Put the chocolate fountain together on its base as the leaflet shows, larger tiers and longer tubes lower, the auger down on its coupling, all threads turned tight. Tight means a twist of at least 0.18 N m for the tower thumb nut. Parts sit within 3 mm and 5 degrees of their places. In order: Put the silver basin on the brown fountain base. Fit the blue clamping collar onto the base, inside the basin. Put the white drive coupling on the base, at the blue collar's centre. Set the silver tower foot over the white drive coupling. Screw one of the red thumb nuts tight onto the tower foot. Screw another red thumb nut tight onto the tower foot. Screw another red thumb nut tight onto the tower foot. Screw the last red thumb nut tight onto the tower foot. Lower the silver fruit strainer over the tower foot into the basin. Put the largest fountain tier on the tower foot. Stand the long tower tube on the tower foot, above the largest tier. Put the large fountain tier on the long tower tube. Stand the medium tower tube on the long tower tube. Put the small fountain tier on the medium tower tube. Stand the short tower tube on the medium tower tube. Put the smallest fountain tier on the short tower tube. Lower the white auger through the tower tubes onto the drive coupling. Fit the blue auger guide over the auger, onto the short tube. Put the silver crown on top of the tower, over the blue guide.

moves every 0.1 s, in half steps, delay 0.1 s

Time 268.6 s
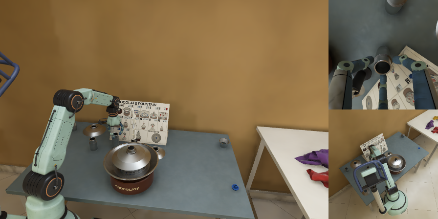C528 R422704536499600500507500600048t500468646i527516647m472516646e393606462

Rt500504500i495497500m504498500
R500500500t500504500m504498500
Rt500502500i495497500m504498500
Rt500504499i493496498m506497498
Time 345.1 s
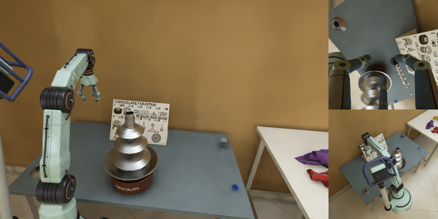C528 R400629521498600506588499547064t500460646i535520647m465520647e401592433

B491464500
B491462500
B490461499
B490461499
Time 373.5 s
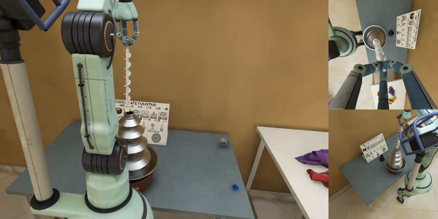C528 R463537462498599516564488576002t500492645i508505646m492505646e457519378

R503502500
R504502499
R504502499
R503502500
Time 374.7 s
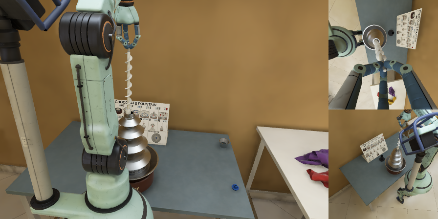C528 R465540462498599517564488576002t500493645i508505646m492505646e457519376

hold
hold
R500500500
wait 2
R500496500
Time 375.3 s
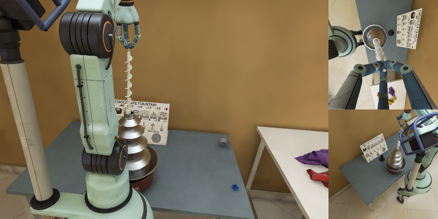C528 R465540462498599516564488576002t500492645i508505646m492505646e457519376

R500492500
R500488500
R500486500
R500488500
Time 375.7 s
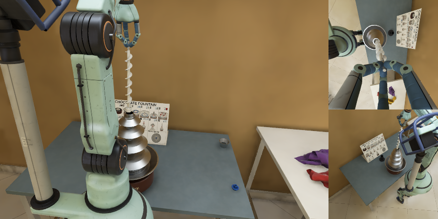C528 R465538462498599516564488576002t500492645i507506646m492505646e457519377

R500492500i475487481m527487479
R500496500
hold
Ri477485481m528488479
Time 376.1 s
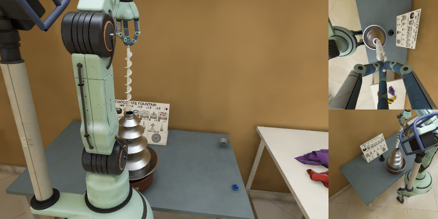C528 R465537462498599516564488576002t500492646i506506645m491504646e457519378

hold
hold
hold
hold
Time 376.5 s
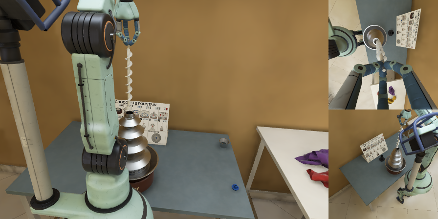C528 R465537462498599516564488576002t500492646i506506645m491504646e457519378

R499500499499500499500
hold
R496500499499500499500
Rm528489479
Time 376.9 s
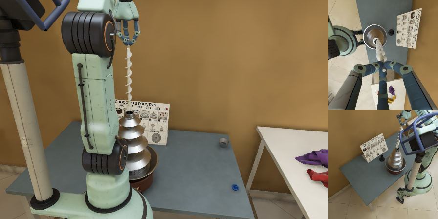C528 R464537462499599516564489576002t500492646i506506645m491504646e457519378

R497500497497500500500
R497500497496500499500i477484482m529489479
hold
R497498500499500499500
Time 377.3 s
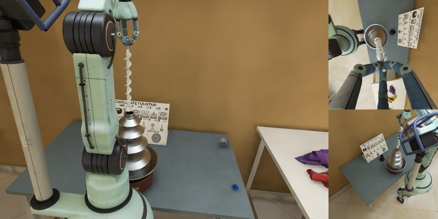C528 R464537462500599514564490576002t500492646i507506646m491504646e458519379

R496500499499500499500
R496500499499500499500
R499500499499500499500
hold
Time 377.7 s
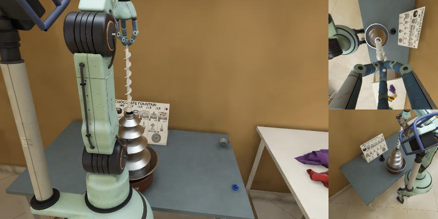C528 R463537462501599513564490576002t500492646i507505646m492505646e458519379

hold
hold
R499500501
hold
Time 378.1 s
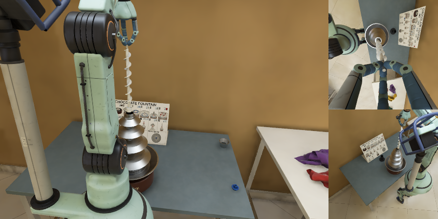C528 R463537462501599512564490576002t500492646i507505646m492505646e458519379

R497502503t499517490i477484481
R497502503
R497502503
hold
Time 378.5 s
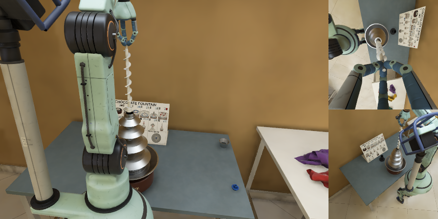C528 R462537462501599512564490576002t500492646i507505646m492505646e458519380

R499502501
R497502503
hold
R499502504
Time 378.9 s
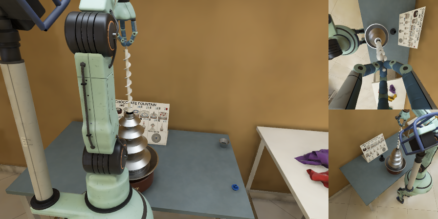C528 R462538463501599512564490576002t500492646i508505646m492505646e458519380

R500504503
R499506501
R499508499
R500510500
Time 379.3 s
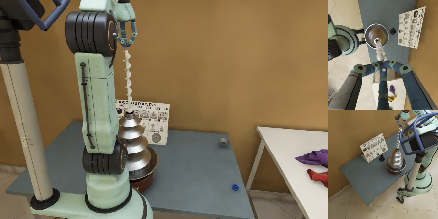C528 R462539463501599512564490576002t500492646i508505646m492505646e458519380

R500510500
R500510500
R500510500
R500510500
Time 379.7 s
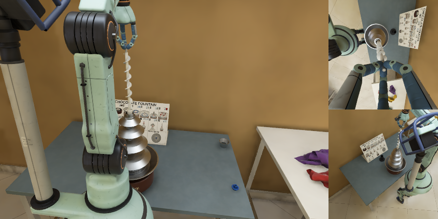C528 R462541463501599512564490576002t500492646i508505646m492505646e458519379

R500510500
R500510500
R500510500
R500510500
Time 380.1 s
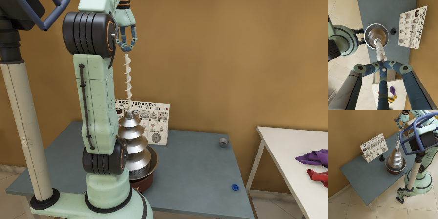C528 R462543463501599512564490576002t500492646i508505646m492505646e458519377

R500510500
R500512500
R500510500
R499510499
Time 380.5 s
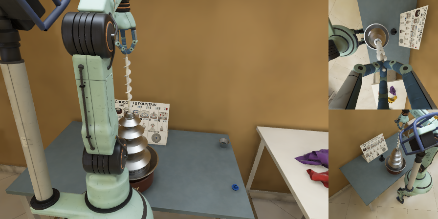C528 R462546463501599512564490576002t500492646i508505646m492505646e458519376

R500510497
R501510499
R500510500
R499510501
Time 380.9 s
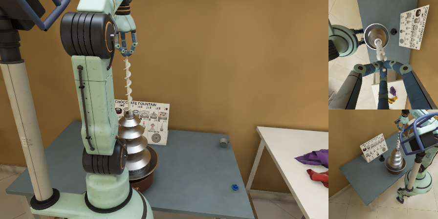C528 R462548463501599512564490576002t500492646i508505646m492505646e458519375

R500510500
R500510500
R500510500
R500508500
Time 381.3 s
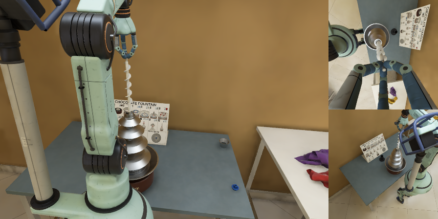C528 R462550463501599512564490576002t500492646i508505646m492505646e458520374

hold
hold
hold
R500504500
R500512500
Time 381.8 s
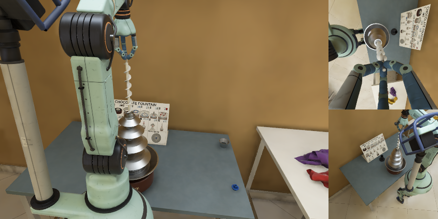C528 R462551463501599512564490576002t500492646i508505646m492505646e458520374

R500522500500502500500
R500532500500504500500
R501542499500506500500
R501550499501506501500
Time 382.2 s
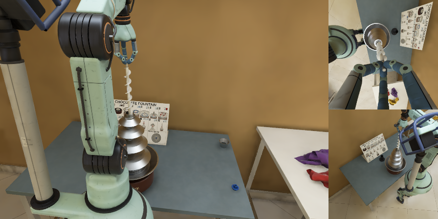C528 R462557463502599512565490575002t500492646i508505646m492505646e458520372

R500554500501506501500
R500556500500508500500
R500556500500508500500
R501558499500506500500
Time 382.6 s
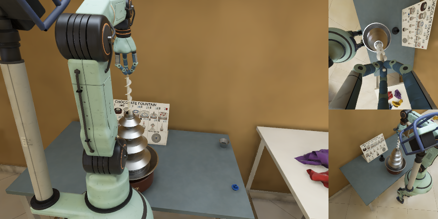C528 R462569463502599512569490571002t500492646i508504646m492505646e458520369

R501556499503506500500
R501556499503506500500
R500554500500506500500
R500556500500508500500
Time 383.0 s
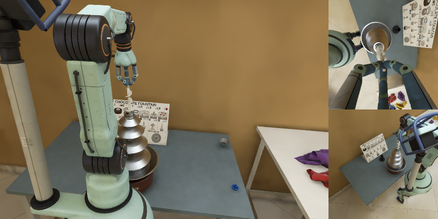C528 R462582463502599513572489568002t500492646i508504646m492505646e458520368

R500558500501508501500
R501556499501506501500
R501554499500506500500
R500554500500506500500
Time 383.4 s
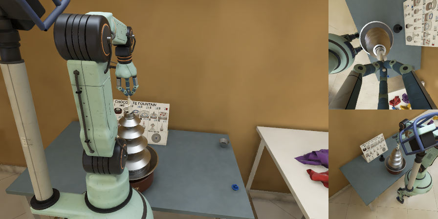C528 R462594463503599513576490564002t500492646i508504646m492505646e458520368

R500546500500506500500
R500536500
R500524500501502501500
R501514499501502501500
